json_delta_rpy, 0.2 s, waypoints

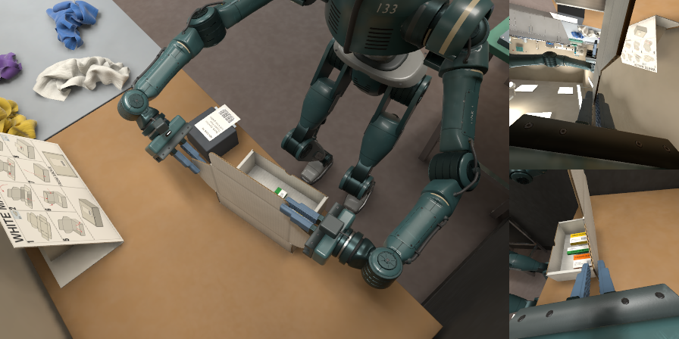R 625 -108 171, -7 80 -60, 99 12 4, 15. L 607 161 275, 5 -100 1, 99 5 8, 8. Base. Camera 856 346 1001, -33 -35 -88, -65 76 -7

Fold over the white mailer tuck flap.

{"right": {"position": {"x": -0.4, "y": 1.0, "z": -0.9}, "rotation": {"roll": 0.0, "pitch": 0.3, "yaw": 0.1}, "grip": 0.00}, "left": {"position": {"x": -5.4, "y": 0.0, "z": -1.5}, "rotation": {"roll": 0.6, "pitch": -7.5, "yaw": 0.0}, "grip": 0.00}, "base": {"forward": -0.1, "left": -0.1, "turn_left": 0.0}}
